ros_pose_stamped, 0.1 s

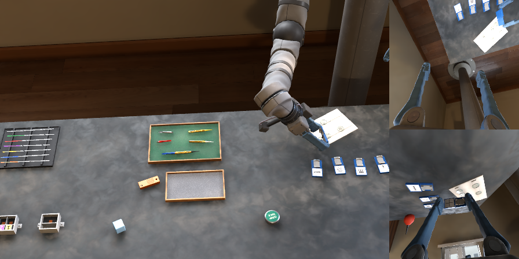R 610 -210 50, -16 57 -80, -97 -25 2, 58. L 490 40 236, 0 0 -100, -38 -92 0, 124. Camera 1734 -422 1382, -65 -9 -76, -7 100 -6
right_pose: {position: {x: 0.6096, y: -0.2096, z: 0.0504}, orientation: {x: -0.749, y: 0.583, z: 0.254, w: 0.185}}
right_gripper: {position: 0.0585}
left_pose: {position: {x: 0.4901, y: 0.0399, z: 0.2358}, orientation: {x: 0.981, y: -0.195, z: 0.000, w: 0.000}}
left_gripper: {position: 0.1240}

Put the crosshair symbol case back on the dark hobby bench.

right_pose: {position: {x: 0.6261, y: -0.2330, z: 0.0652}, orientation: {x: -0.772, y: 0.617, z: 0.137, w: 0.070}}
right_gripper: {position: 0.0540}
left_pose: {position: {x: 0.4901, y: 0.0400, z: 0.2358}, orientation: {x: 0.981, y: -0.195, z: 0.000, w: 0.000}}
